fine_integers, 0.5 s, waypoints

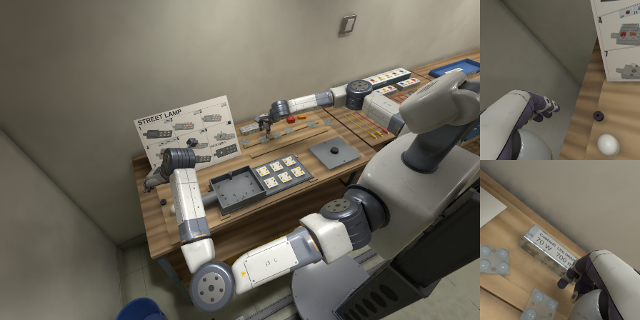R 686 -56 66, 0 0 -100, 98 -21 0, 31, tips 15 15 124, 15 79 125, 6 44 74, -10 40 66, -22 39 59. L 543 512 202, 0 0 -100, -83 -55 0, 96, tips 15 12 123, 21 -106 124, 4 -106 125, -13 -107 122, -28 -104 102. Base. Camera -17 581 854, 57 -39 -72, -59 -80 -4
68568,-5647,6648,24440,19725,-6,3125,1504,1510,12426,1542,7879,12504,572,4391,7374,-1025,4033,6600,-2161,3874,5941,54271,51221,20160,-27645,14869,-46,9600,1504,1196,12309,2111,-10564,12424,397,-10617,12530,-1256,-10691,12154,-2815,-10435,10223,0,0,0

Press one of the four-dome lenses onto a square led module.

68519,-5442,4597,24364,19839,-48,3184,1515,1467,12425,1555,7948,12499,570,4361,7321,-1030,4042,6559,-2096,3964,5869,54295,51229,20173,-27648,14868,-46,9600,1502,1196,12309,2112,-10564,12424,397,-10617,12530,-1257,-10692,12153,-2816,-10435,10223,1,14,0
